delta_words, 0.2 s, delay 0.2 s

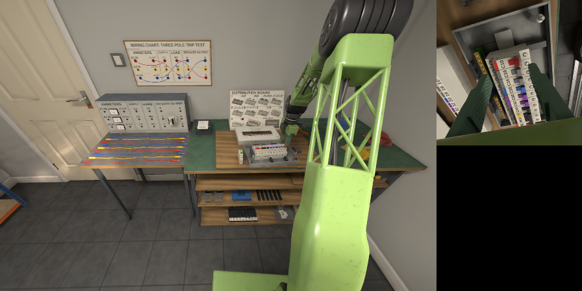R 396 579 762, 1 100 0, 10 0 -99, 55. Base. Head 3 38. Camera 694, 0 62 78, 100 0 0

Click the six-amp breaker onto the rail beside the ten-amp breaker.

R left 86 up 24 near 15 cw 2 B500500500
